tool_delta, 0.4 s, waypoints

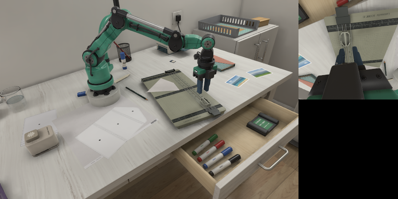R 165 395 603, -2 100 1, -90 -1 -43, 20. Camera 1230, -5 58 82, 100 9 0

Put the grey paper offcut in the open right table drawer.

R447517502492492458513
